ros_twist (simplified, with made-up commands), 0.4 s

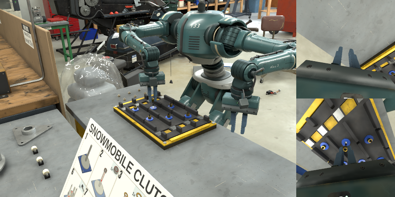R 408 103 82, 0 0 -100, -91 41 0, 12. L 345 539 103, 1 0 -100, 51 -86 0, 21. Base. Camera 1019 1070 585, -48 -78 -40, -84 54 -5

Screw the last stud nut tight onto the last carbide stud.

right_twist: {linear: {x: 0.001, y: 0.002, z: -0.007}, angular: {x: 0.00, y: 0.00, z: 0.00}}
right_gripper: {position: 0.000}
left_twist: {linear: {x: 0.000, y: 0.000, z: 0.000}, angular: {x: 0.00, y: 0.00, z: 0.00}}
left_gripper: {position: 0.021}
cmd_vel: {linear: {x: 0.000, y: 0.000}, angular: {z: 0.000}}
